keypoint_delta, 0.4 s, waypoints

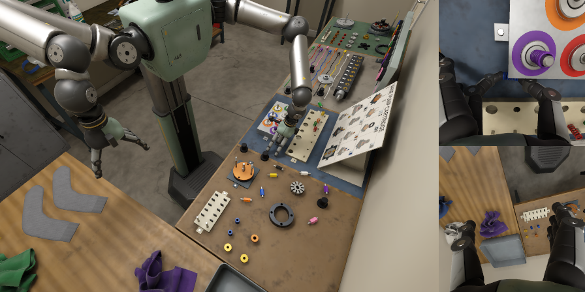R -323 522 383, 0 100 0, 68 0 73, 126, tips 0 -75 145, 23 74 147, 0 74 147, -23 74 147. L 257 891 729, -12 98 13, 58 -4 82, 19, tips 0 18 145, 23 -95 135, 0 -19 146, -23 -93 136. Base. Camera 1789, -5 78 62, 100 6 0

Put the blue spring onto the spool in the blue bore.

R501500500499500500499500500 L501489501491500488509500513t500497499i500502501m500505499r500500500 B500500500
